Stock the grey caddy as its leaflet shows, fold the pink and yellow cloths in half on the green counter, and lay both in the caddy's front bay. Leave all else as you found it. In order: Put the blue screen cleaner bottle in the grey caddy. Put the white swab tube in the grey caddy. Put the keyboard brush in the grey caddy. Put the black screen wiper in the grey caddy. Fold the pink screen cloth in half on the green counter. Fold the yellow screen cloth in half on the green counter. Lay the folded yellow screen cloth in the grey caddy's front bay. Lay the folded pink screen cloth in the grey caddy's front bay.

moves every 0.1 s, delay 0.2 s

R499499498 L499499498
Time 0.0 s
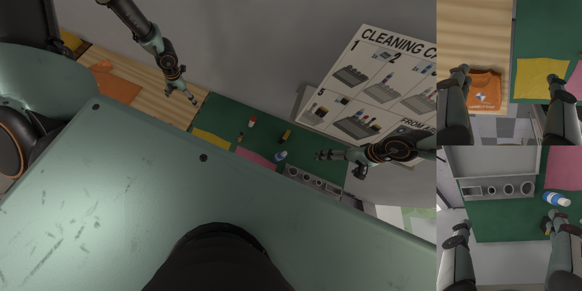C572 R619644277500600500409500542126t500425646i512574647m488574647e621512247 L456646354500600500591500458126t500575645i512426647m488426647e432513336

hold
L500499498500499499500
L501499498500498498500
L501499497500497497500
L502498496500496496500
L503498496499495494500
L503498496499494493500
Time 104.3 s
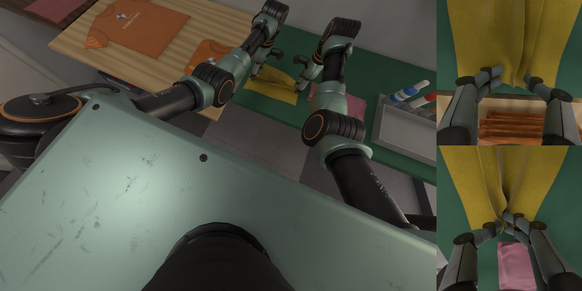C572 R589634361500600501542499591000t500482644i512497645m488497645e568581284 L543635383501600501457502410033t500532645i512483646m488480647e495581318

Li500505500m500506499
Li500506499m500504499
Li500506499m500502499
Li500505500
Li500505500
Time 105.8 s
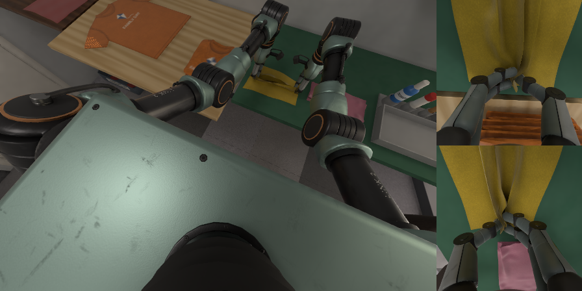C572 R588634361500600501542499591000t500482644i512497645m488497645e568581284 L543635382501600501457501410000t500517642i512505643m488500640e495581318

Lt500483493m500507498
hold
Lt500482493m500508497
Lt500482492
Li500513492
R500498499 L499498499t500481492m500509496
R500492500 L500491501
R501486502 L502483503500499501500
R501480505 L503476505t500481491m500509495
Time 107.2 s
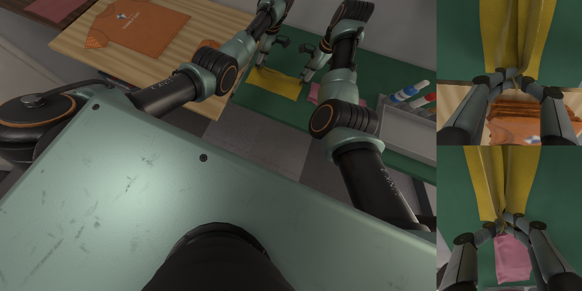C572 R590623366502600503542496591000t500482644i512497645m488497645e570573287 L545623387501600503458503409000t500516643i512505644m488501643e496570322

R500498498
L499498498
hold
hold
hold
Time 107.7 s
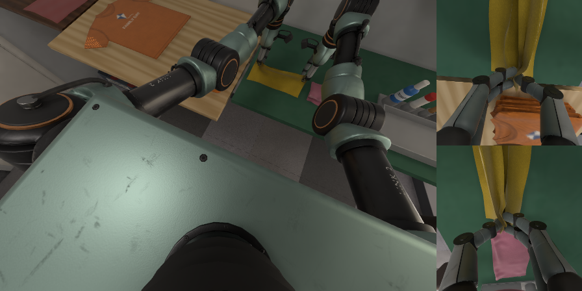C572 R591622367502600504542496590000t500482644i512497645m488497645e570572287 L546622388501600504458504409000t500516643i512505644m488501643e496569322

R499499498 L498499497
hold
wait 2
R501490503502500499500 L501490503502500499500
R504479508504500498500 L504479508504500498500
R507467515508500497500 L507466515508500496500
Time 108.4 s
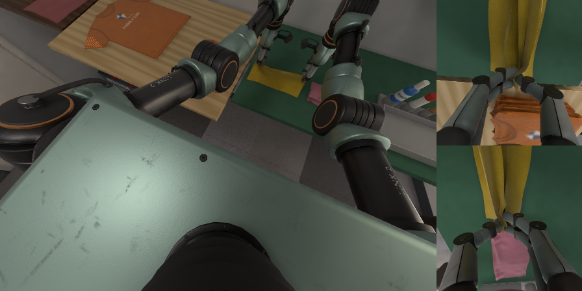C572 R591622367502600504542496590000t500482644i512497645m488497645e570572287 L546622388501600504458504409000t500516643i512505644m488501643e496569322

R510462519511500495500 L509461519511500495500
R513463525513500494500 L512464525513501493500
R514471528514500493500 L513472529514501492500
R513481527514500494500 L512481528513501492500
R510490522512500495500t500520491i500484490 L509489522510501492500
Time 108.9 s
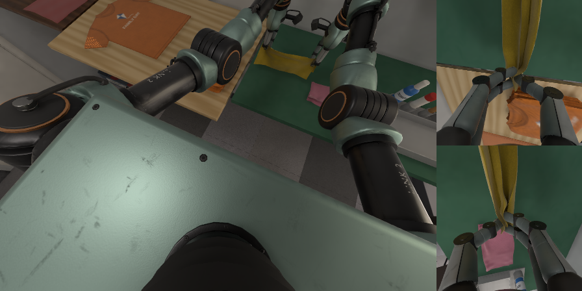C572 R596606378509597521541477588000t500482644i512497645m488497645e571563290 L551606399510597521458523412000t500516643i512505644m488501643e497561325

R507498515509500496500 L506498515508500494500
R505504510507500496500m500484491 L504505510507500496500
R501511501503500498500 L501510501503500498500
R497512494499500500500t500520491 L497512494500500500500
R493515486497500502500 L493514487498499503500
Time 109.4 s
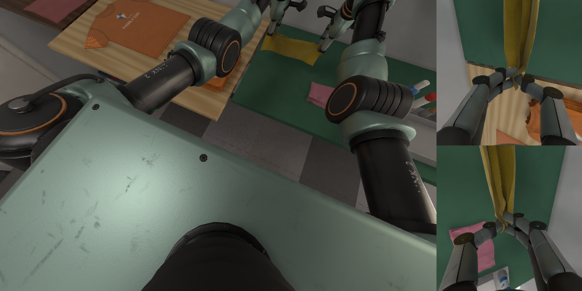C572 R601603388516592536539461583000t500482643i512497645m488498645e572562290 L555603409519592534461539417000t500516643i512505644m488501643e496561325

R491517481497500502500 L491517481497499504500
R489519477497500501500 L489519477498499503500
R488520475498500501500 L488521474498500502500
R488521474 L487522474
R488522475499500501500 L487521475498501499500
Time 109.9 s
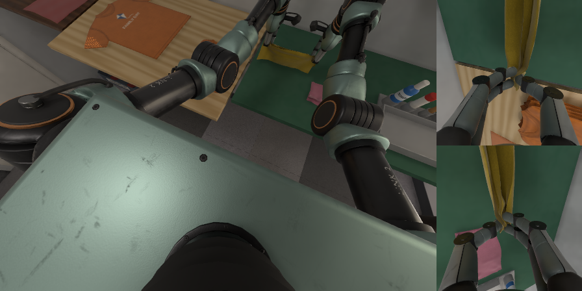C572 R597613380515594532540465585000t500482643i512497645m488497645e567578285 L552613401516593532460536415000t500516643i512505644m488501643e496577318

R488523475499499503500 L487524475496502496500
R489523476499498506500 L488523477494502495500
R490522476498498508500 L488522478493502495500
R491519478498498508500 L489518479493502496500
R492515480499498507500 L490515481493502497500
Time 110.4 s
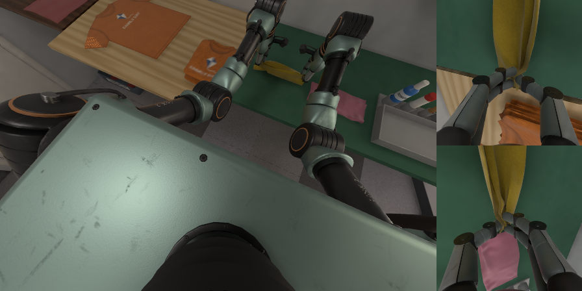C572 R591625368508595531540468586000t500482643i512497645m488497645e563594276 L546625389521594525460532414000t500516643i512505644m488501643e492593309

R493512483499498506500i500485491m500485491 L491513483494502497500
R495507490t500515495i500493495m500493495 L495507490t500486494i500505496m500502498
R498502496t500506499i500509500m500509500 Lt500496499i500489501m500490502
Rt500499502i500518501m500518501 L500499499t500503502i500481502m500481504
Rt500496502i500521501m500521502 Lt500506503i500478503m500481504
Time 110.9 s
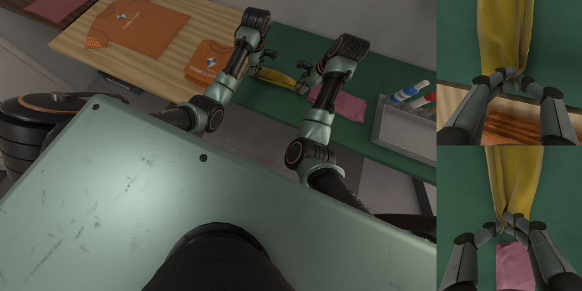C572 R588631360499596529541474588000t500483644i512498645m488498645e563599272 L542631382527595516459526413000t500516643i512504644m488500643e488599306

Rt500494502i500518501m500517501 Li500482502
Rt500497501i500509501m500508501 Lt500503501i500491501m500494501
Ri500502500 Li500497500
R499497499t500495500i500504500m500504500 L499497499t500503500i500497500m500497500
R499491497499501500500t500493500i500506500m500506500 L498491497499500500500t500507500i500494500m500493500
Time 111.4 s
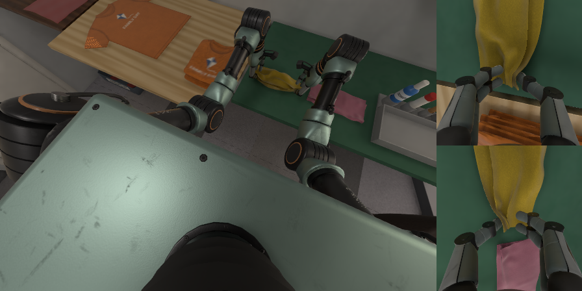C572 R588631360498596529541474588023t500480646i512520647m488519646e563599272 L542631382526595516459526413023t500520646i512480647m488481647e488599306

R498483496497501500500m500506500 L498483496498500501500i500494500m500494500
R497480495496500499500 L498480495497500501500
R497480496496500499500 L498480495497500501500
R498488496 L498487497
R499494498
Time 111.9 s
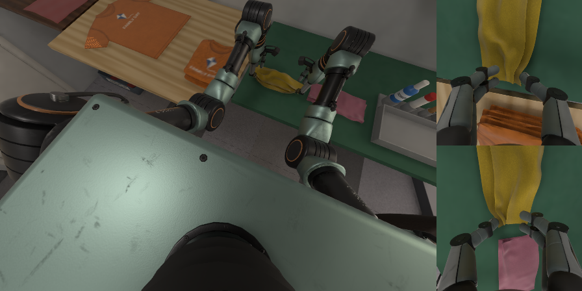C572 R587625359499597525541477588035t500473646i512526647m488525647e562597274 L542625380525596513459523412035t500527646i512475647m488475647e489597308

hold
hold
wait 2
R500499500 L500499500
hold
hold
